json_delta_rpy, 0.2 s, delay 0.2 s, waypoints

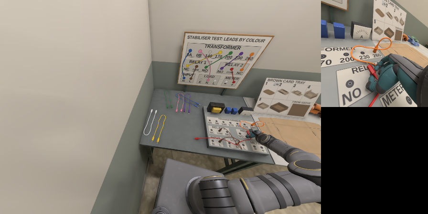R 508 -345 43, 28 27 -92, 70 -72 0, 9, tips 15 24 91, 15 55 92, 6 37 62. Base. Camera 13 177 765, 62 17 -77, 26 -97 0

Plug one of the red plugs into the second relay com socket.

{"arm": {"position": {"x": 5.4, "y": 0.8, "z": 2.4}, "rotation": {"roll": 1.5, "pitch": -2.1, "yaw": -18.5}, "thumb": {"thumb_x": -0.1, "thumb_y": -0.8, "thumb_z": 0.1}, "index": {"index_x": -0.1, "index_y": -1.0, "index_z": -0.2}, "middle": {"middle_x": 0.0, "middle_y": 0.0, "middle_z": 0.1}}, "base": {"forward": 0.2, "left": -0.4, "turn_left": 0.0}}
